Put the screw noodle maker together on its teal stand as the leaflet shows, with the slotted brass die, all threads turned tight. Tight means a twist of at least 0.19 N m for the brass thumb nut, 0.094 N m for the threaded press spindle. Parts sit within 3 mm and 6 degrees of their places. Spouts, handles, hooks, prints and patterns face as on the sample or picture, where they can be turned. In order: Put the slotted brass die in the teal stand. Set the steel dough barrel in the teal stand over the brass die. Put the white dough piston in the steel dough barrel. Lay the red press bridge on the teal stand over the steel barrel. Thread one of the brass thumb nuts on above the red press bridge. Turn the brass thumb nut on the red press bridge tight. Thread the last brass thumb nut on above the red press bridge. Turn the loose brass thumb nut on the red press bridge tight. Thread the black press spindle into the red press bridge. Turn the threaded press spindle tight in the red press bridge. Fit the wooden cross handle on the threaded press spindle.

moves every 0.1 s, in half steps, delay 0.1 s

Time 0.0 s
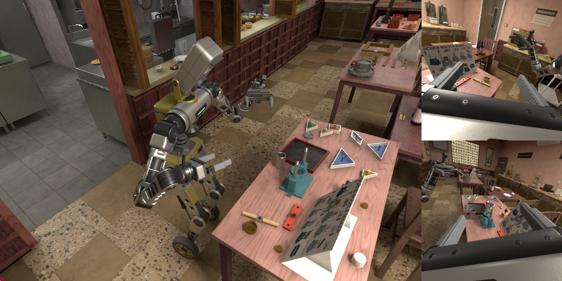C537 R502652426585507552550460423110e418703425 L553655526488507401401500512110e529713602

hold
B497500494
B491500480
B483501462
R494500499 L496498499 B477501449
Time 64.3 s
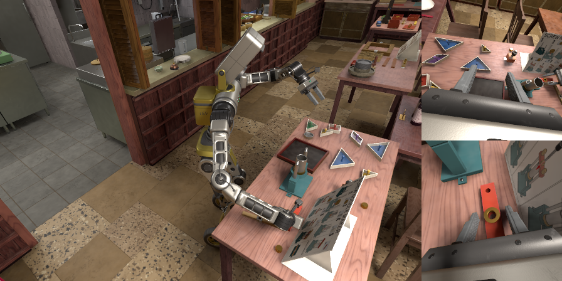C537 R583749430543568559581501441055e500692434 L634661539553564445428500430060e595661631

hold
R500498500500500500460
R500498498500500500460
R500500500500500500460
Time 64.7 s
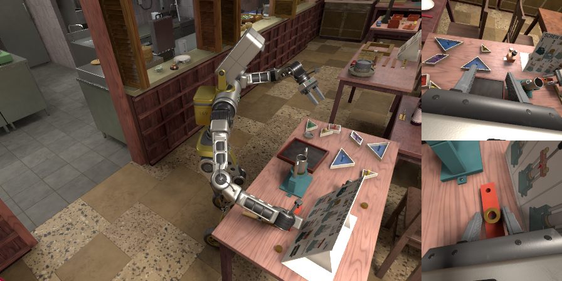C537 R583749430543568559581501441032e500691434 L634661539553564445428500430060e595661631

R500500500500500500490
R500500500500500500490
R500500500500500500490
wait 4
R500482500
R502462502
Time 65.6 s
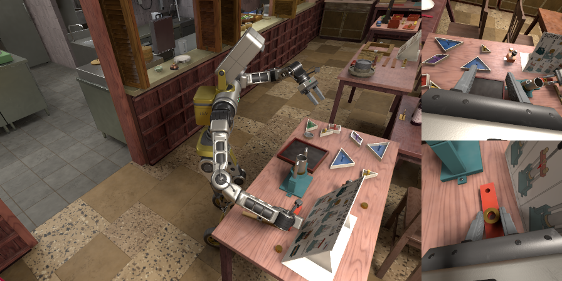C537 R583748430543568559581501441032e500691433 L634661539553564445428500430060e595661631

R509440514
R520426529
R532422542
R538426551
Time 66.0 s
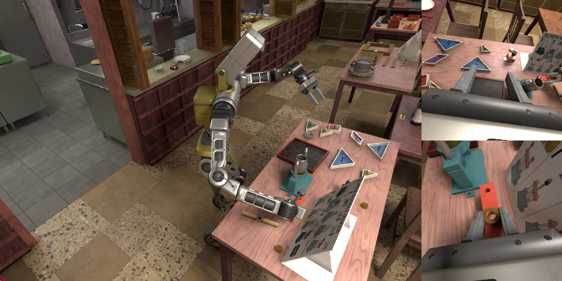C537 R587733436543569559581501441032e498684430 L634661539553564445428500430060e595661631

R541428556
R541426556
R541426556
R541426558
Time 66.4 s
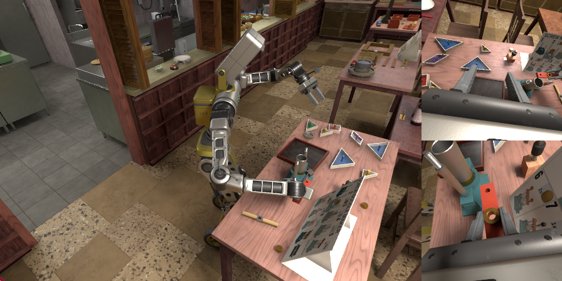C537 R596717448543569559581501441032e502681429 L634661539553564445428500430060e595661631

R541426558
R538428559
R531430564
R524432569
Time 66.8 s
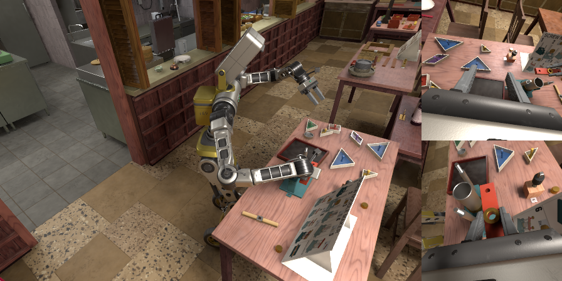C537 R604702462543569559581501441032e511681429 L634661539553564445428500430060e595661631

R509440573502502500500
R494454576
R483474570 L500500500
R479494559
